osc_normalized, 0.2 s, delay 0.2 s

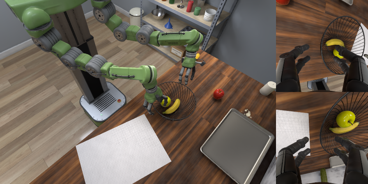R 725 28 149, 28 8 -96, 15 98 12, 69, tips 19 -43 147, 18 42 147, -18 42 146, -18 -42 146. L 725 308 149, 31 -33 -89, 7 -93 37, 69, tips 18 43 147, 18 -42 147, -18 -42 147, -18 42 147. Camera 956 -330 922, -41 38 -83, 69 72 -1

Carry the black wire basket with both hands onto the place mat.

[0.015, 0.010, -0.104, 0.000, 0.000, 0.000, 0.15, 0.000, 0.025, 0.000, 0.000, -0.023, 0.000, 0.000, -0.022, 0.000, 0.000, 0.022, 0.000, 0.015, -0.040, -0.101, 0.000, 0.000, 0.000, 0.14, 0.000, -0.025, 0.000, 0.000, 0.023, 0.000, 0.000, 0.023, 0.000, 0.000, -0.023, 0.000]
